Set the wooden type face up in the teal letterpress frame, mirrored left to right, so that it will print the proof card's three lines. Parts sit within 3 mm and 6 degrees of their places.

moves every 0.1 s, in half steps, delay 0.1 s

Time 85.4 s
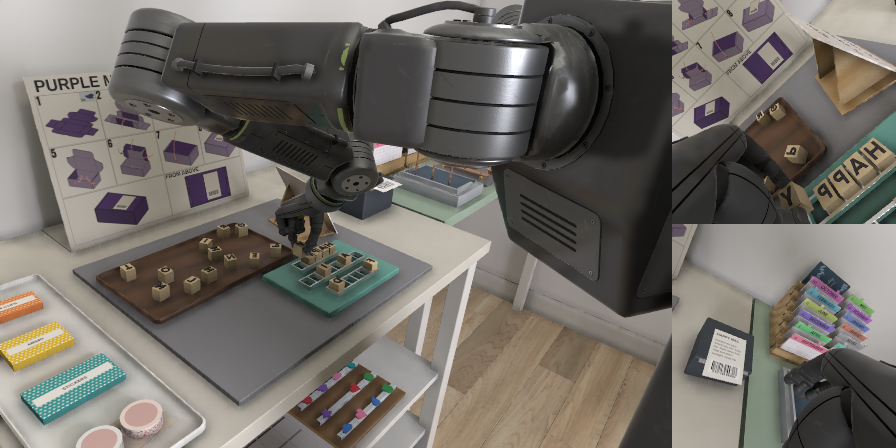C526 R564557489500600500463500593081t513490603i518589604m503590605r489590602l476588586e648502456 L495603436500600500577500436007t513474604i513447605m506462553r492465547l482465543e460525379

L504534499
L504528499
L501522499
L500518497
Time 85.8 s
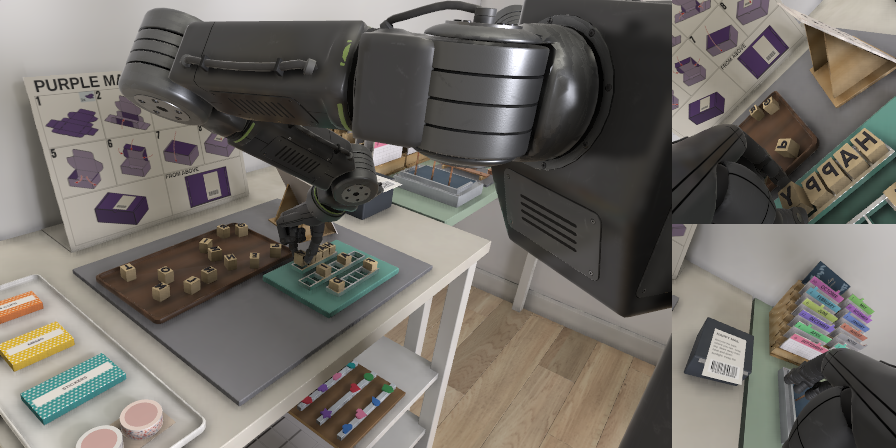C526 R564557489500600500463500593081t513490603i518589604m503590605r489590602l476588586e648502456 L495607437499600499578500437007t513474604i513447605m506462553r492465547l482465543e462525383

hold
hold
hold
hold
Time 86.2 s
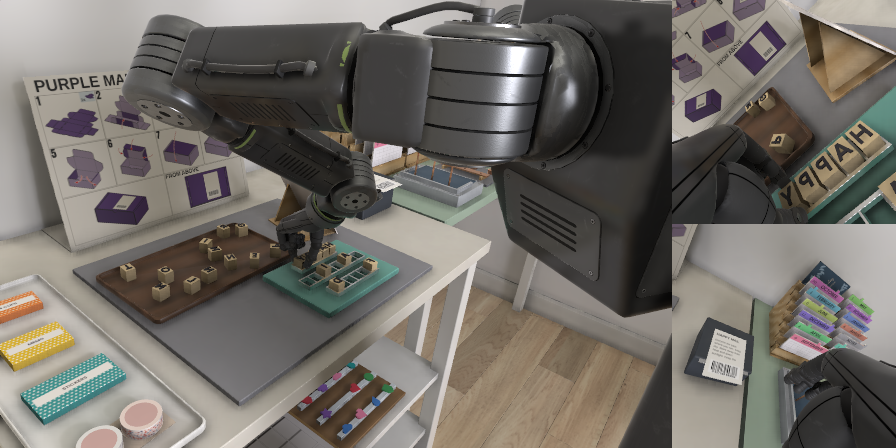C526 R564557489500600500463500593081t513490603i518589604m503590605r489590602l476588586e648502456 L495610436499600499578500437007t513474604i513447605m506462553r492465547l482465543e462526383

Lt500491498i501509498r500499500
Lt500497499i500503499
Lt500501500i500499500r500501500
L501498499t500501500i500499500r500501500
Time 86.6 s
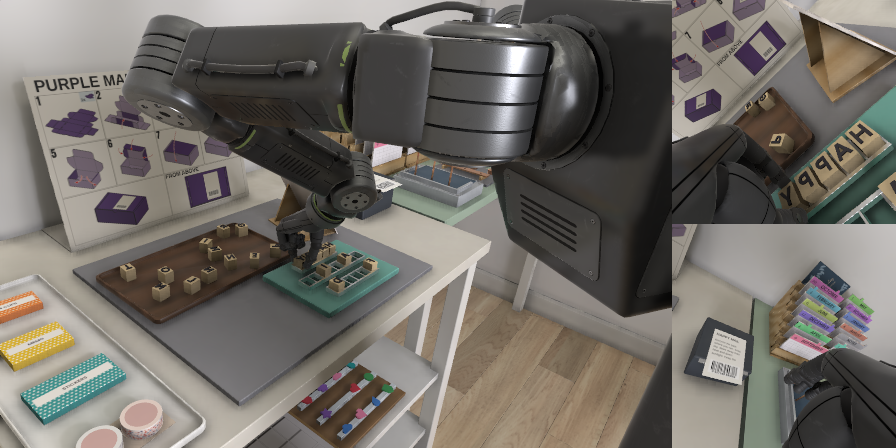C526 R564557489500600500463500593081t513490603i518589604m503590605r489590602l476588586e648502456 L495610436499600499578500437008t512475604i513446605m506462553r492464547l482465543e462526383

L501496499t500502500i500498500
L501492499t500502500i500498500
L501480499t500503500i500498500
L501466499500504500500m500501503r500500502l500501502
L499462501496516496500m500500505r500501503l500501503
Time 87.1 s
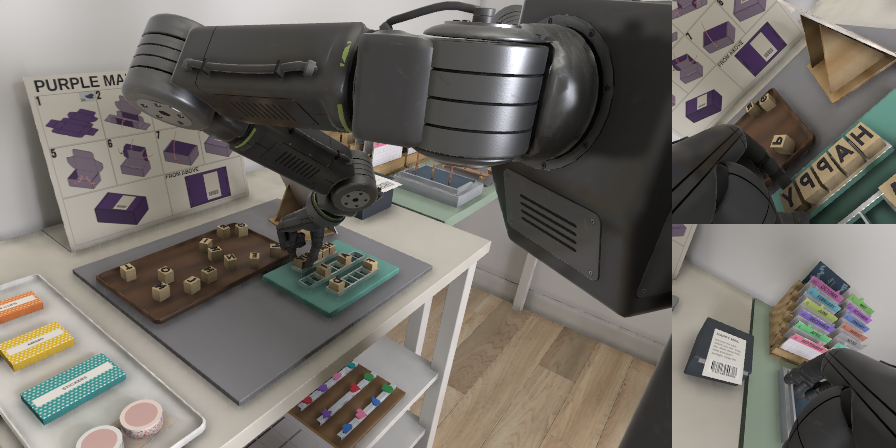C526 R564557489500600500463500593081t513490603i518589604m503590605r489590602l476588586e648502456 L495609436499600499578500437012t512478604i513443605m506462553r492465547l482465543e462526383

L494466505492534491500m500500506l500502505e483460472
L487474512485560487500m500500505r500501505l500501503e475464452
L484482518482582487500m500500502l500500502e474472445
L481486520481598488500m499500502l500500501e475478447
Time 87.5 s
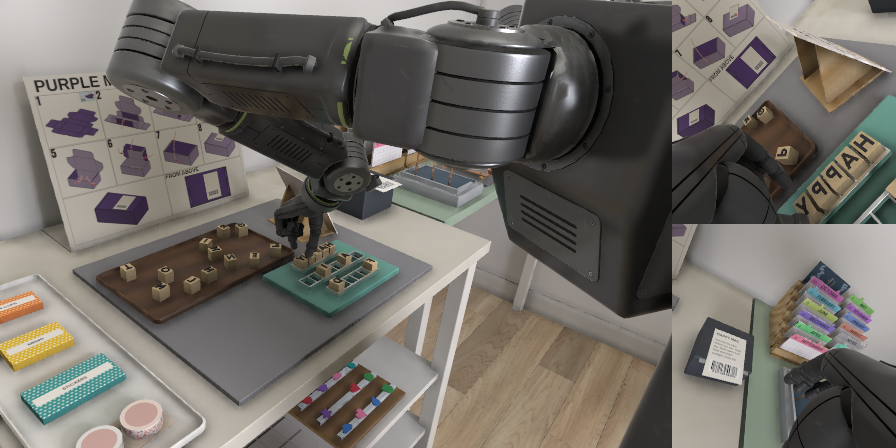C526 R564557489500600500463500593081t513490603i518589604m503590605r489590602l476588586e648502456 L495604437503600495567495426014t512479604i513442605m506463559r492466551l482467547e459521379

L482492522483606491500m499500502r499500502l501501503e482488457
L482494522489608494500e488494473
L483496523492610497500m500500502l500500501e495492488
L482496522496610498500r500500501e499502499
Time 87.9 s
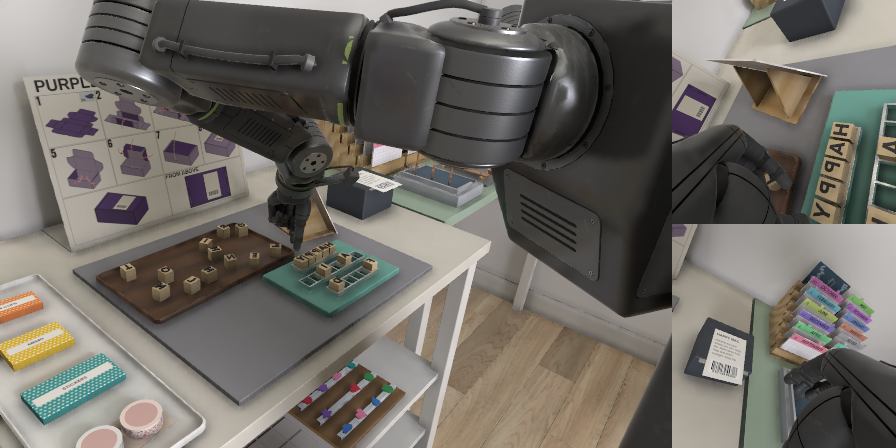C526 R564557489500600500463500593081t513490603i518589604m503590605r489590602l476588586e648502456 L492602440503599483525483405014t512479604i513442605m505463561r492467554l482467549e456518371

L484496521500610500500e501506504
L484498521504610499500
L484498521507610496500l501500501
L482498519509610492500
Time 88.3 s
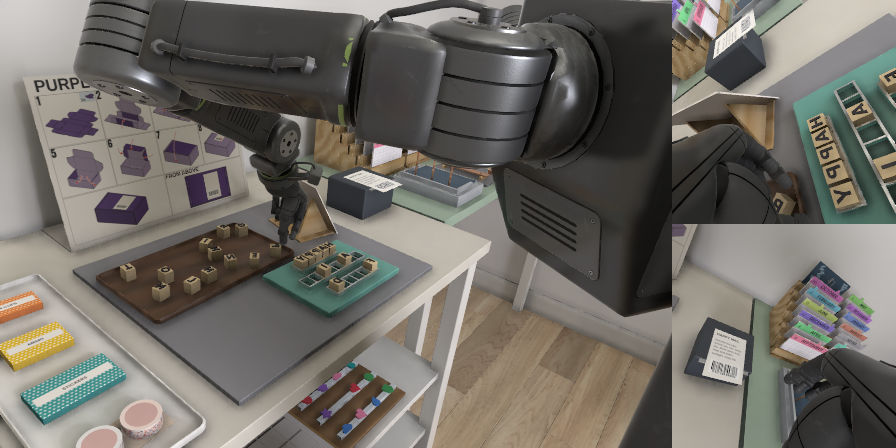C526 R564557489500600500463500593081t513490603i518589604m503590605r489590602l476588586e648502456 L489602443491598481460480411014t512479604i513442605m505463562r491467556l482467550e456519371

L484498518510610488500
L485502516511612482500
L485508516512608478500
L487516512511592476500e533550554
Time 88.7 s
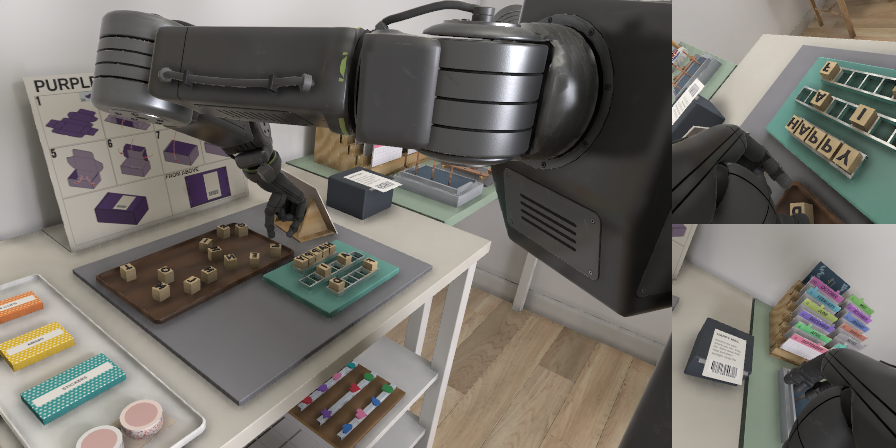C526 R564557489500600500463500593081t513490603i518589604m503590605r489590602l476588586e648502456 L485602447488599492415486449014t512479604i513442605m505463562r492467556l482467550e458526374

L490520509508570476500e536538557
L494514505505542485500
hold
hold
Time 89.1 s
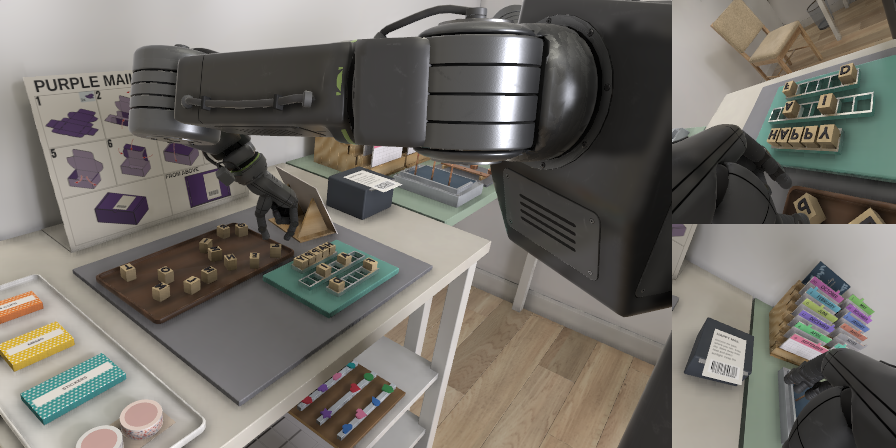C526 R564557489500600500463500593081t513490603i518589604m503590605r489590602l476588586e648502456 L483605449499600499401499489014t512479604i513442605m505463562r492467556l482467550e462532382

hold
L501500499
L501500499
L501502499
L501512499
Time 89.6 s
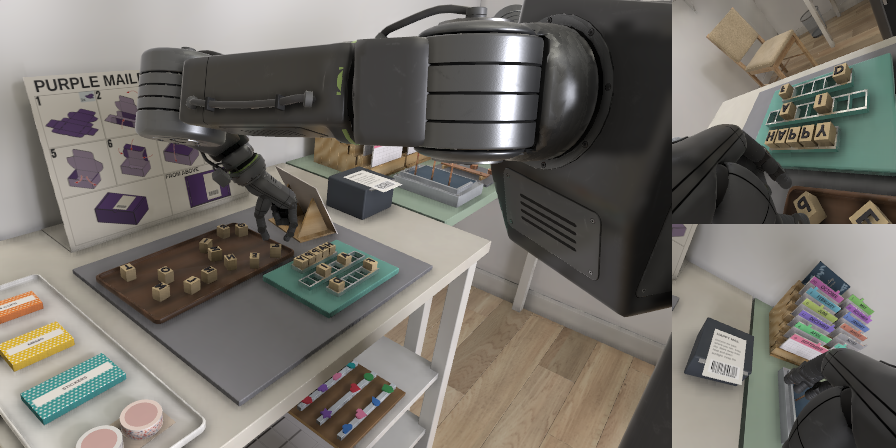C526 R564557489500600500463500593081t513490603i518589604m503590605r489590602l476588586e648502456 L483606450500600500400500492014t512479604i513442605m505463562r492467556l482467550e463533383

L500524500
L500530500
L500528500
L501520499
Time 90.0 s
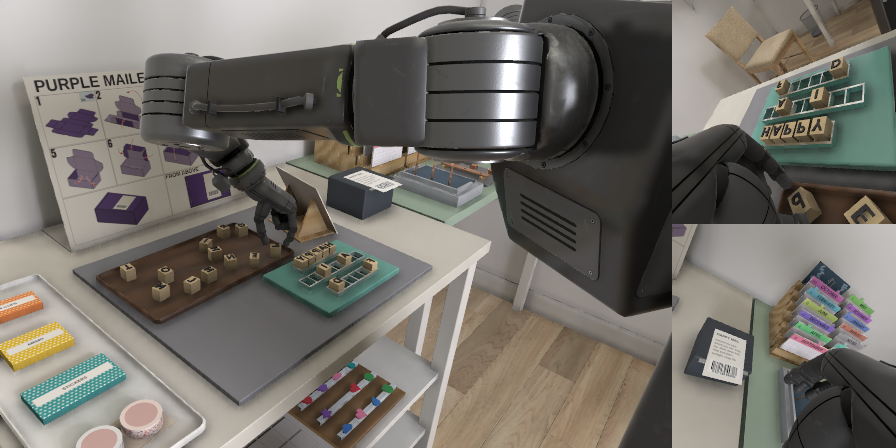C526 R564557489500600500463500593081t513490603i518589604m503590605r489590602l476588586e648502456 L483609450500600500400500492014t512479604i513442605m505463562r492467556l482467550e464534384

hold
hold
hold
hold
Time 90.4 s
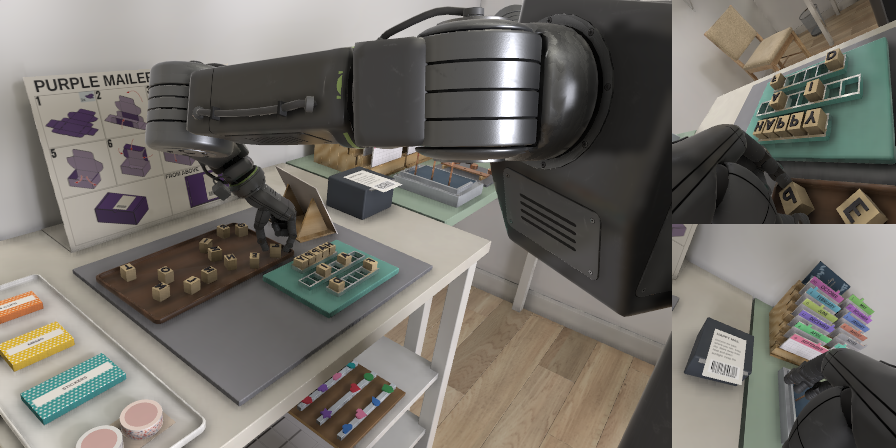C526 R564557489500600500463500593081t513490603i518589604m503590605r489590602l476588586e648502456 L483612450500600500400500492014t512479604i513442605m505463562r492467556l482467550e465536384

L500498497500502500500t500495500i500506500
hold
Lt500495500i500506500
L501496499t500499499i500503499
Lt501494498i501507498m500500499r500500499l500500499
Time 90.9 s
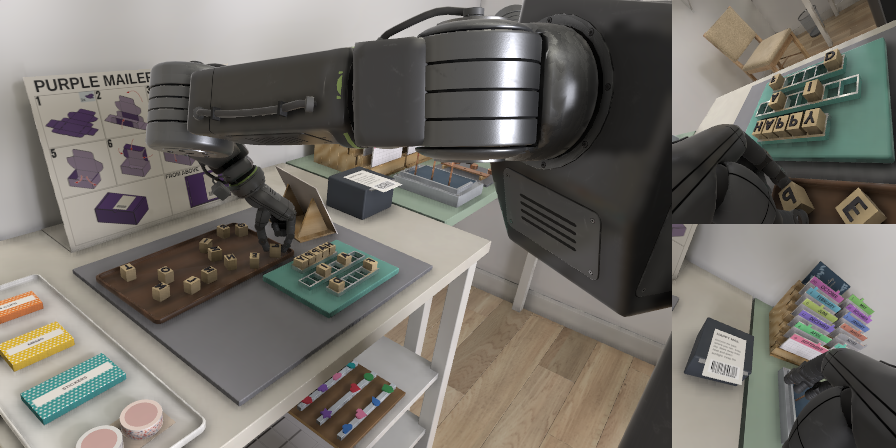C526 R564557489500600500463500593081t513490603i518589604m503590605r489590602l476588586e648502456 L483611450500600500400500493009t512476605i513446606m505463562r492467556l482467550e465536385

L501496499t502490497i502511496m500500497r500500497l500500498
L503490497t502487496i502512496
L503482497t501488497m500500497l501500498
L500466497m500500497r500500498l501500498
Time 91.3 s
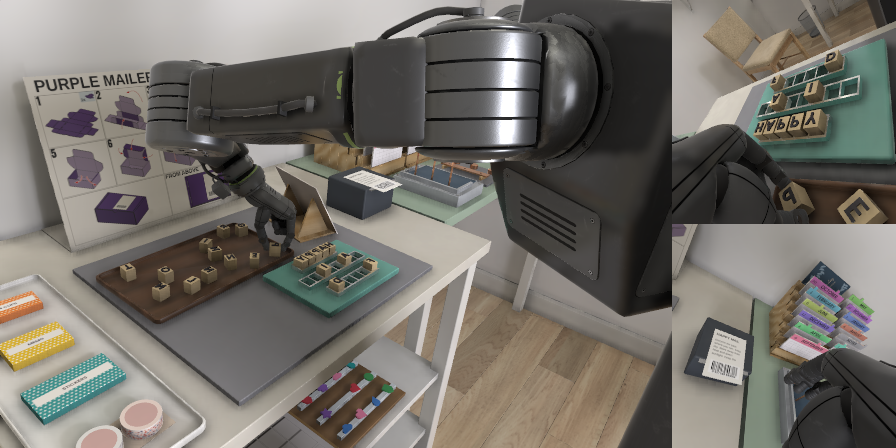C526 R564557489500600500463500593081t513490603i518589604m503590605r489590602l476588586e648502456 L483611450500600500400500493007t513476604i513448605m505463559r492467553l482467548e465536385

L503452497501496501500r500500498
L510448493500484506500m500500497r500500498l500500498e480462478
L522452488498466513500e473452468
L536462483495440518500m500500498r500500498l500500498e470446462
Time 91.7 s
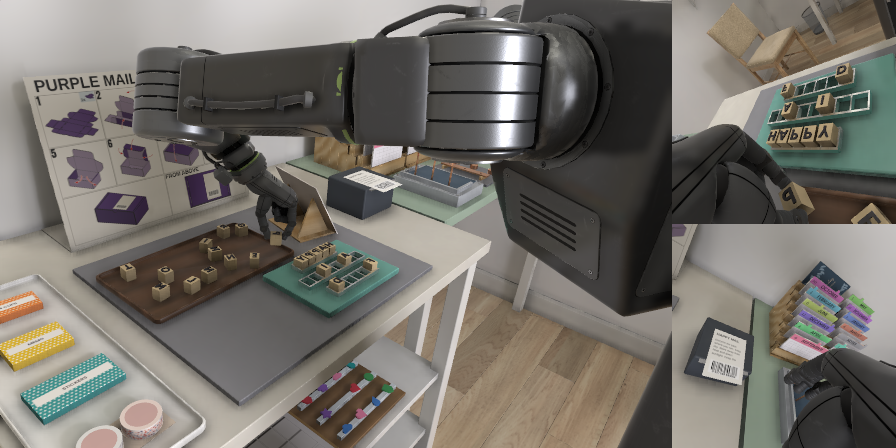C526 R564557489500600500463500593081t513490603i518589604m503590605r489590602l476588586e648502456 L483604450498600500401498488007t512476604i513448605m505463556r492467551l482467546e462532382

L549472479492418521500m500500498r500500498e473442459
L557482480492402518500e480436469
L563490483492394515500m500499498r500499498l500499498e492434488
L563496486493390510500e499454501
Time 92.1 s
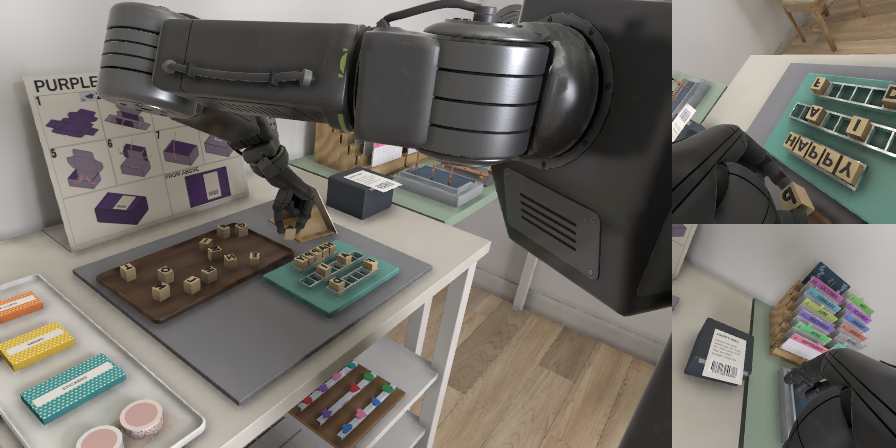C526 R564557489500600500463500593081t513490603i518589604m503590605r489590602l476588586e648502456 L490600447487599492416485448007t512475604i513448605m505463554r492467549l482467545e458523376

L564496490493390504500e504474510
L563496494497390500500e504500513
L561496498501390499500e508512520
Re499504501 L559496502504388499500r500499499l500499500e516520532
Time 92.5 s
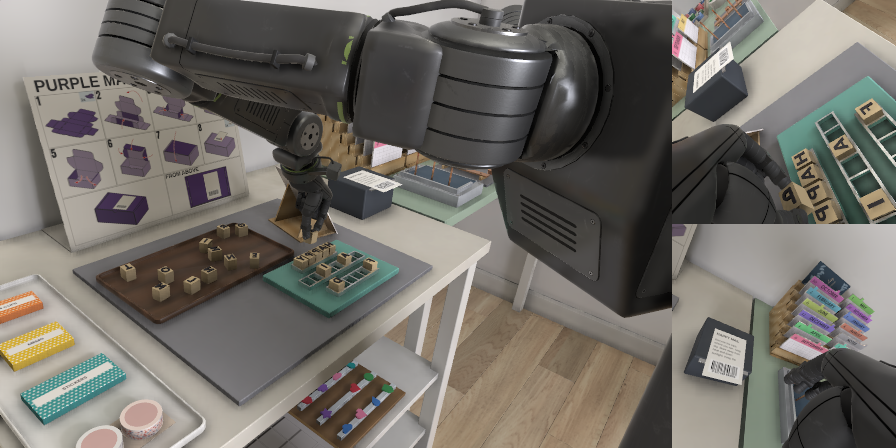C526 R564557489500600500463500593081t513490603i518589604m503590605r489590602l476588586e648502456 L499600445490598482454479414008t512475604i513448605m505462553r492466548l482466543e458517376

L558498507510388499500e521530540
L558496509514388501500e532534555
L559498514517388504500e545532573
L560500515520388506500r499499500e563514595
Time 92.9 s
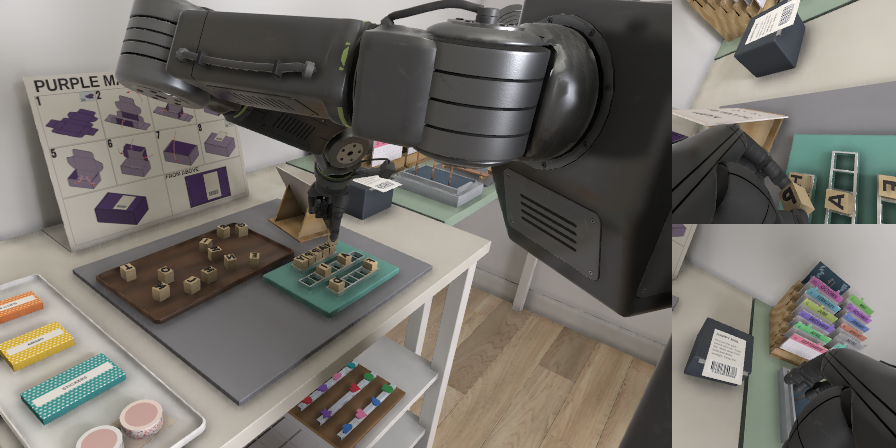C526 R564557489500600500463500593081t513490603i518589604m503590605r489590602l476588586e648503456 L509600445503598483519482403008t512475604i513448605m505462553r492465547l482465543e461521382

L560506518522392509500e586496614
L552512515521410514500e597478614
L539516513519432515500e601464603
L522512509514458512500e576468571
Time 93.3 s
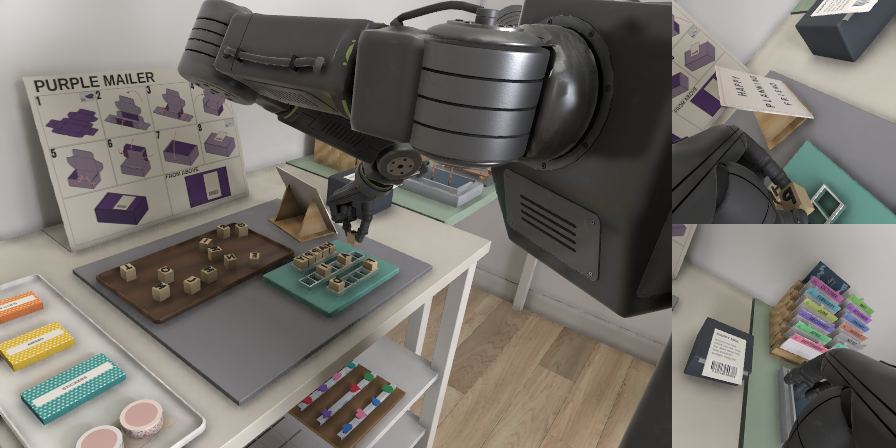C526 R564558489500600500463500593081t513490603i518589604m503590605r489590602l476588586e648503456 L518601449504600495568494427008t512475604i513448605m505462553r491464547l482465543e472522398

hold
hold
hold
hold
